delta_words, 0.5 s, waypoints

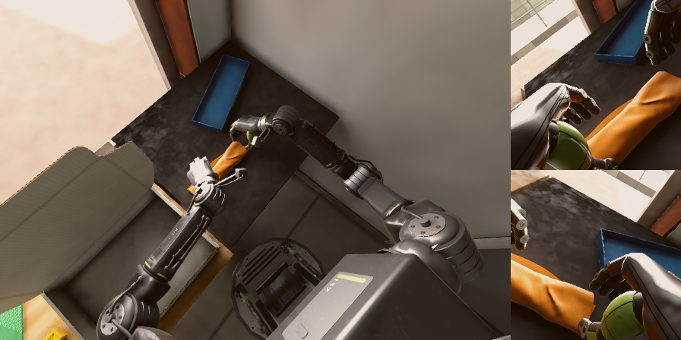R -7 772 375, -17 97 -18, -78 -2 62, 40, tips 15 20 124, 21 75 125, 4 76 125, -13 75 121, -28 78 109. L -103 775 257, 12 98 18, 56 8 -82, 61, tips 15 -9 125, 21 -85 125, 4 -86 125, -13 -86 121, -27 -88 109. Base. Camera 835, 5 94 33, 100 -5 0

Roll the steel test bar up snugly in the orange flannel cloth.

R right 15 down 1 near 10 tipaway 11 ccw 1 tipleft 14 close 2t500500500i500500500m500498500r500500500 L right 15 down 35 away 21 tipnear 6 tipleft 4 open 1t500500500i500500500m500500500r500500500l500500500 B500500500
